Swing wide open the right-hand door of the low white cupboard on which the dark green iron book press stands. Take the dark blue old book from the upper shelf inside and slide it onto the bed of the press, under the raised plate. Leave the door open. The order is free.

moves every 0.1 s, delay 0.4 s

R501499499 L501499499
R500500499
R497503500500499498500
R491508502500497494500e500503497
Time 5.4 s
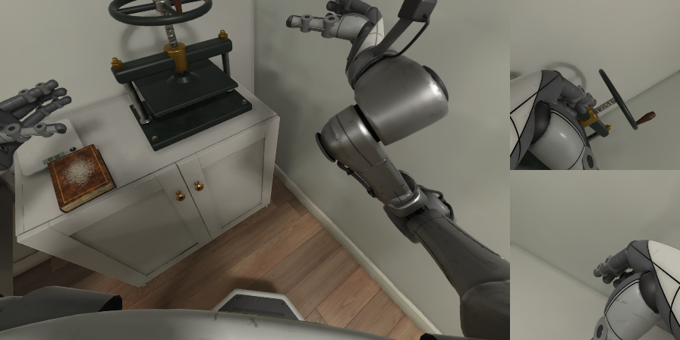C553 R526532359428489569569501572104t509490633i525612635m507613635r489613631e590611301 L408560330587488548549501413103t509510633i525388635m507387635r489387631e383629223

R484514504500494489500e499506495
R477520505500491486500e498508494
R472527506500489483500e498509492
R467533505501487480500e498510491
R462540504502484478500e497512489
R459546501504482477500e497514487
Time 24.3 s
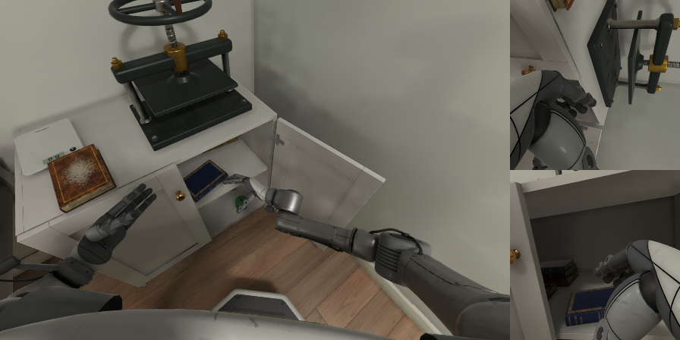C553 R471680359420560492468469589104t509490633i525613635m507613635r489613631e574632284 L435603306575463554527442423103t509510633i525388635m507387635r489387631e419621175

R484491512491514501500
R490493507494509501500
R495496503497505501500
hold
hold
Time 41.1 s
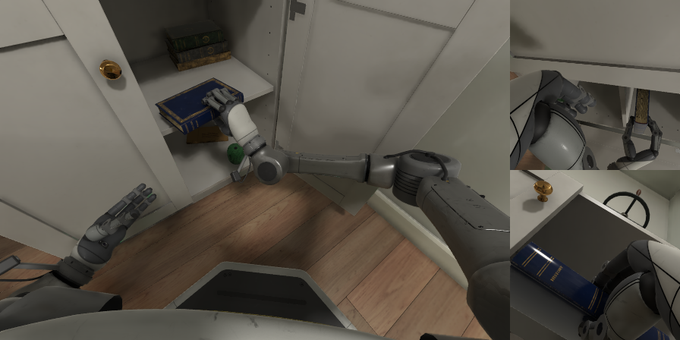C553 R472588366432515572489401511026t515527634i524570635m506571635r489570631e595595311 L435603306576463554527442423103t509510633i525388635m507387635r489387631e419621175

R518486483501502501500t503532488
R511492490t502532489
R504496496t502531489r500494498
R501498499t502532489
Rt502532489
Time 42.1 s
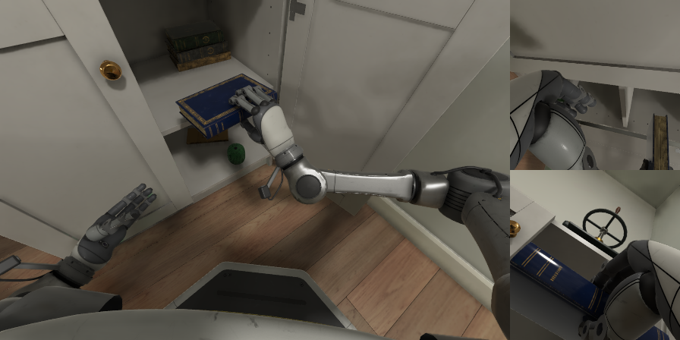C553 R489577352437515576491401511026t515528634i525570635m506571635r489570632e609594302 L435603306576463554527442423103t509510633i525388635m507387635r489387631e418621175

R500481499t502532489e499483500 L500482500e500482500
R500477499t502532489e500479500 L500478500e499479500
R500473499t502532489e500477501 L500474499e497478500
R500473500t502532489e500478501 L500474499e496478500
R501474500t502532489e500478500 L501475500e497478500
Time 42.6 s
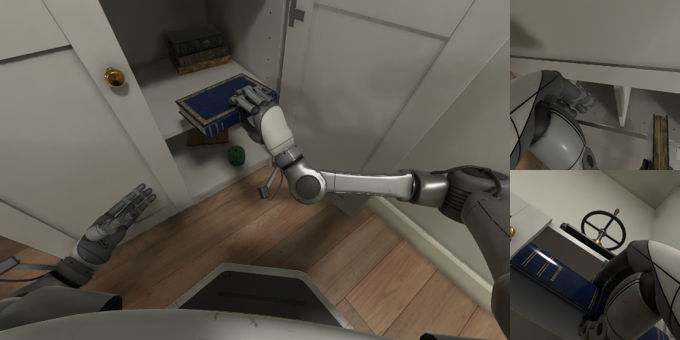C553 R489577351437514576491401511026t515528634i525570635m506571635r489570632e609595303 L435603306576463554527442423103t509510633i525388635m507387635r489387631e418622175

R501476499t502532489e500478500 L501477500e500478500
R500476499t502532489e500478500 L500477499e500478500
R500477499t502532489e499479500 L500478499e501479500
R500477499t502532489e499479500 L500478499e500479500
R500477499t502532489e500479500 L500478499e499479500
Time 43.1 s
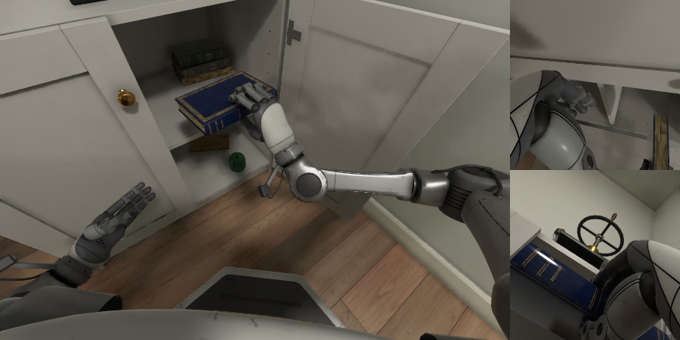C553 R489576352437514576491401511026t515528634i525570635m506571635r489570632e609593303 L435602306576463554527442423103t509510633i525388635m507387635r489387631e417620175

R500478499t502532489e500480500 L500479499e499480500
R500479499t502532489e500481500 L500480500e500481501
R500479499t502532489e500480500 L500480500e501481501
R500477499t502532489e500479500 L500478499e500479500
R501478499t502532489e500479500 L501478499e500479500
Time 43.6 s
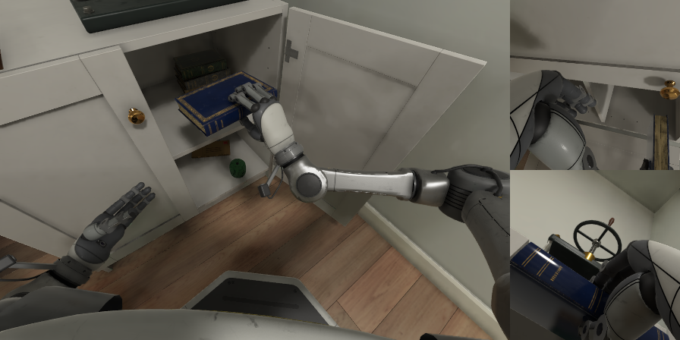C553 R489575352437514576491401511026t515528634i525570635m506571635r489570632e609593303 L435602306576463554527442423103t509510633i525388635m507387635r489387631e417620175

R501477499t502532489e500479500 L501478499e499479500
R500478499t502532489e500480500 L500479499e500480501
R500477499t502532489e499480500 L500479499e500480501
R500479499t502532489e500480500 L500480500e501480501
R500478499t502532489e500479500 L500478500e500479501
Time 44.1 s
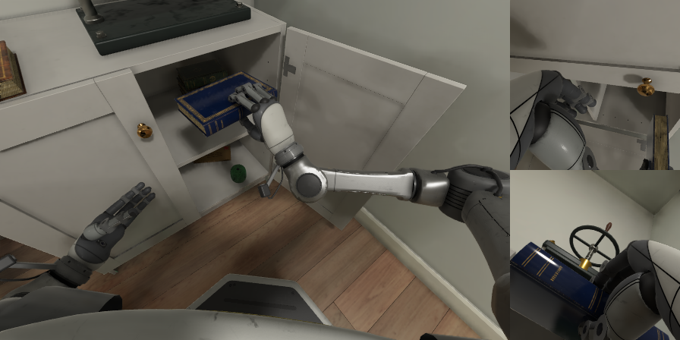C553 R489576352437514576491401511026t515528634i525570635m506571635r489570632e609593303 L435602306576463554527442423103t509510633i525388635m507387635r489387631e417620175

R500476499t502531489e500478500 L500477499e499478500
R501476499t502531489e500479500 L500477499e499478500
R501478499t502532489e500479500 L501479499e500479500
R500478499t502532489e500479500 L501479499e500480500
R500478499t502531489e499480500 L500479499e500480500
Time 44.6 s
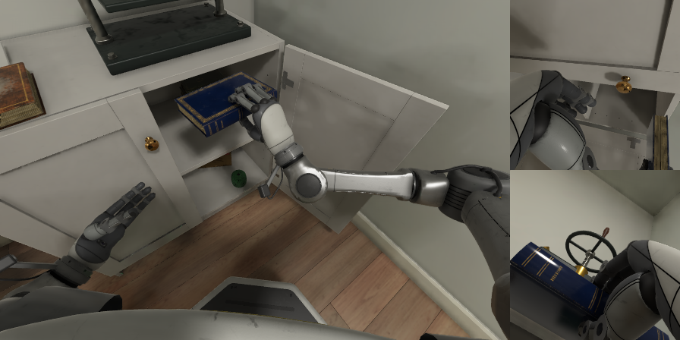C553 R489576351437514576491401511026t515528634i525570635m506571635r489570632e609593303 L435602306576463554527442423103t509510633i525388635m507387635r489387631e417620175

R500479499t502531489e499480500 L500480499e501480501
R500481499t502531489e500481499 L500482499e503481501
R500485499t502532489e499483499 L500486499e504483501
R501490499t502532489e500489499 L500491499e502489501
Rt502531489 Le500496501
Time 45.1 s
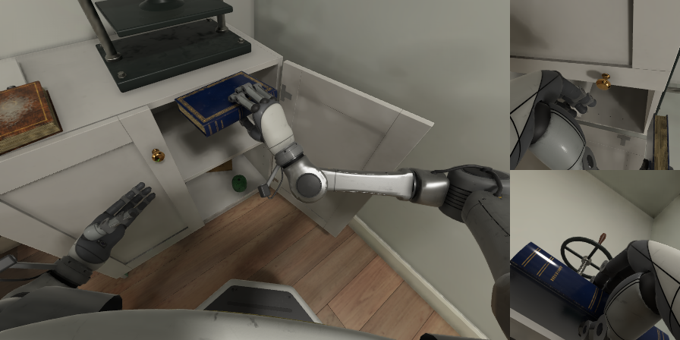C553 R489576351437514576491401511026t515528634i525570635m506571635r489570632e609593303 L435602306576463554527442423103t509510633i525388635m507387635r489387631e417620175

Rt502531489
Rt502531489
Rt502531489
Rt502532489
R500496499501501500500t502532489
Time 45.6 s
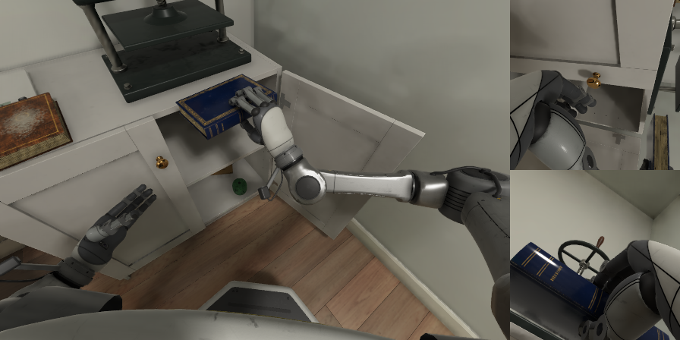C553 R489578351437514576491401511026t515528634i525570635m506571635r489570632e609594302 L435604306576463554527442423103t509510633i525388635m507387635r489387631e419620175

R498488499500503500500t502531489
R495478501499506500500t502531489
R488475511499507499500t502531489e480497515
R479478523499505499500t502532489e473491522
R473484533498503499500t502531489e470489523 L500499500
R471490538498501499500t502531489e469489521
R472495539499500499500t502531489e470490519
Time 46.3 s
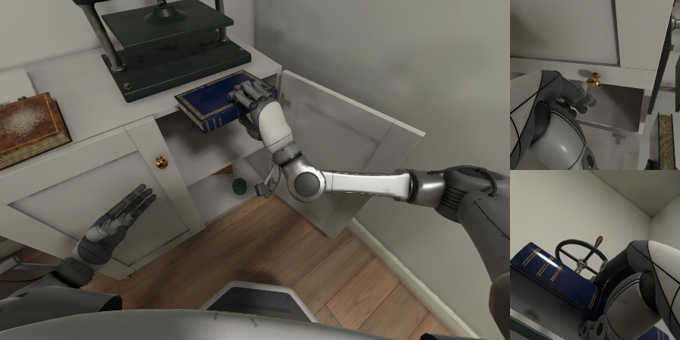C553 R488572353442516580491401513026t515528634i525570635m506571635r489570632e605594306 L435603306576463554527442423103t509510633i525388635m507387635r489387631e418620175

R474498537499500499500t502531489e471491516
R476501534t502532489e472493513
R478502531499500500500t502532489e473495511 L501499499500500500500
R480505529t502531489e475496509
R482505526500500500500t502531489
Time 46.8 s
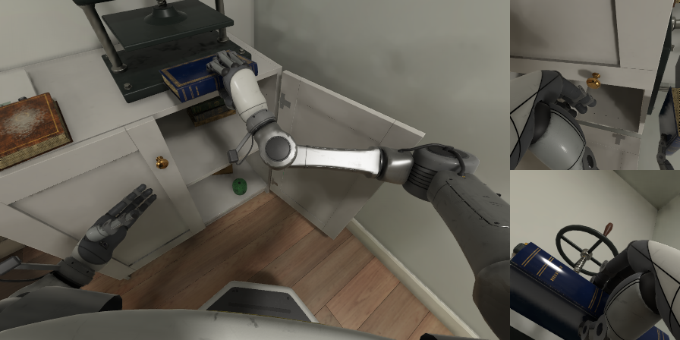C553 R474567372445520581489402517026t515527634i525570635m506571635r489570631e589588316 L435603306575463554527442423103t509510633i525388635m507387635r489387631e418620175

R485506522t502531489
R487507519500500499500t501526492i498486495m500493497r500495498
R489507516t500510498i499495499m500497499r500498499
R491506513t500499500i500501500m500501500r500501500
R495504508498500499500 L500499499
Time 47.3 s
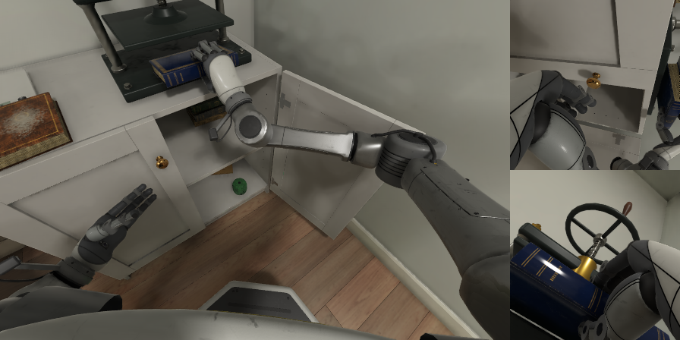C553 R462570388445522581488402518026t515528634i525570635m506571635r489570631e576586321 L435604306575463554527442423103t509510633i525388635m507387635r489387631e419620174

R498502503496500498500i500502500m500502500r500502500
R500500501495500497500t500502499m500502500r500502500
R500501500495500496500t500501499i500503500m500503500r500503500
Rt500498499i500507500m500507500r500508500
Rt499495500i500509500m500508500r500509500
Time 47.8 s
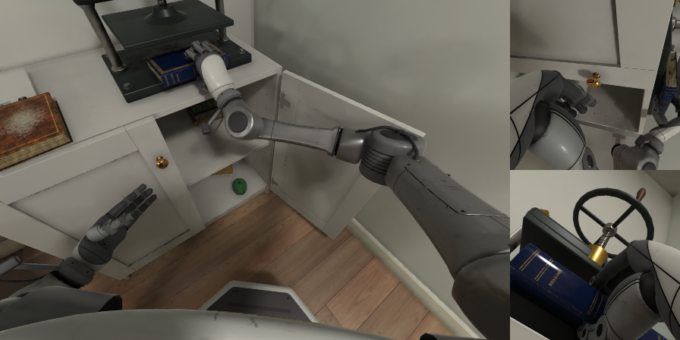C553 R457574395445524580486403520032t514523634i525571635m506571635r489571631e570586322 L435604306575463554527442423103t509510633i525388635m507387635r489387631e419620174

Rt499496501
Rt500499501i500503500
R502499498
R507498491
R513498482t500501500e516504496
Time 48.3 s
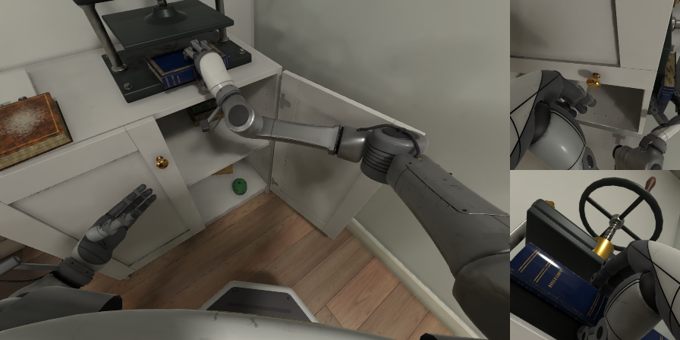C553 R457575396447531579482405525043t514520633i525580635m507580635r489580631e571585322 L435604306575463554527442423103t509510633i525388635m507387635r489387631e419620175

R514498479497501504500e515507495
R512499481493501509500e509512493
R507498485491501512500
R504498488489502514500
R501498490488502515500
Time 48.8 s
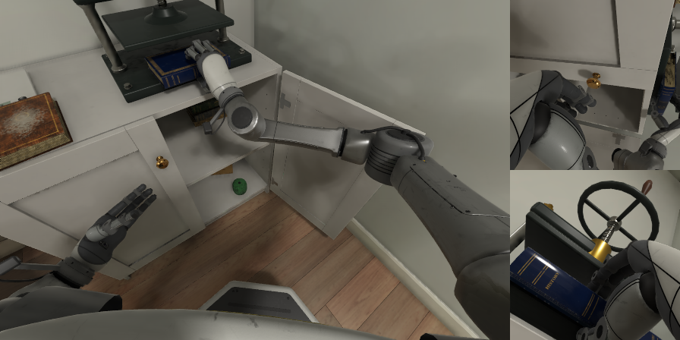C553 R460575391447531579483405526044t514521634i525581635m507581635r489581631e576587321 L435603306575463554527442423103t509510633i525388635m507387635r489387631e418620175

R501498492489502515500
R500498494489502514500e489515494
R499497495489502515500e487513495
R498497496489502515500
R498497497488502515500
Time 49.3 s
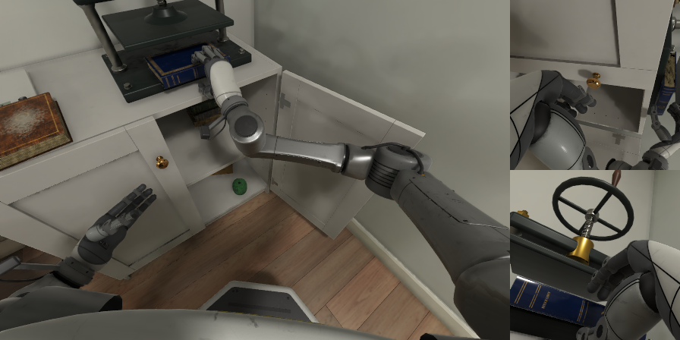C553 R463574384441532574506410544044t514521634i525581635m507581635r489581631e574597316 L435604306575463554527442423103t509510633i525388635m507387635r489387631e419620175

R498497497488502514500
R498497497489502514500
R498498496489502515500e483512493
R498498496488502515500e482511493
R498497497488502515500e481511492
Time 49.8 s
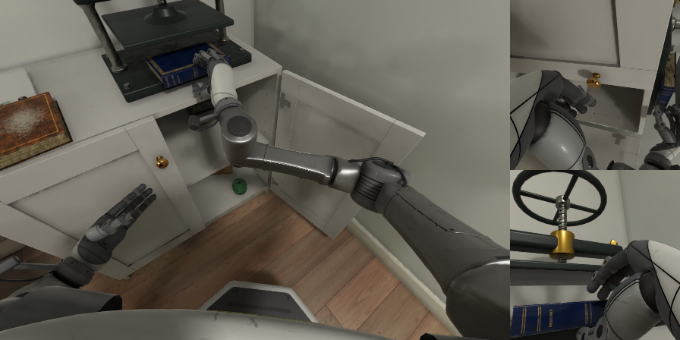C553 R461573382435531569531427561044t514521634i525581635m507581635r489581631e567604313 L435603306575463554527442423103t509510633i525388635m507387635r489387631e418620175

R497497497489502514500
R495498502491502512500
R492498508492502510500
R488499515495501506500e482494503
R484499522e483488508
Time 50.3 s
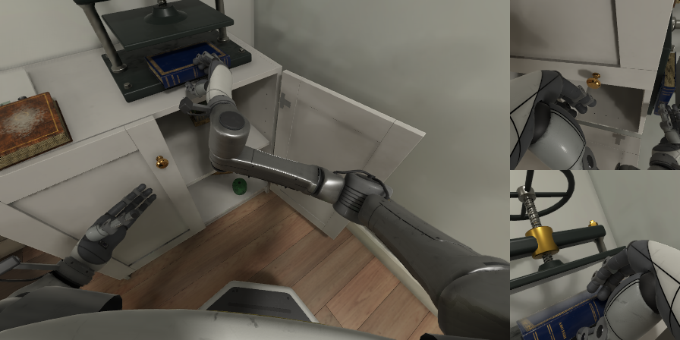C553 R460572381429527565549453573044t514521634i525581635m507581635r489581631e557610309 L435603306575463554527442423103t509510633i525388635m507387635r489387631e418620175

R482500525e483485509
R482500526e483484509
R483498524m500502501e487477514
R483498524e489473516
R486498521e491474515
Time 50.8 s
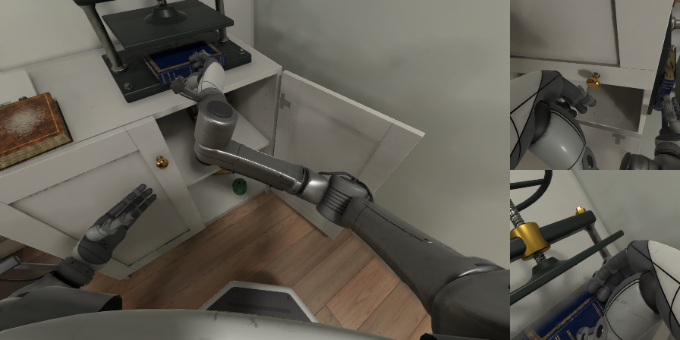C553 R453572388427524564556467576043t514521634i525581635m507580635r489581631e548607310 L435603306575463554527442423103t509510633i525388635m507387635r489387631e418620175

R489499517m500503502e493477512
R494499510e496484508
Rm500504502
hold
hold
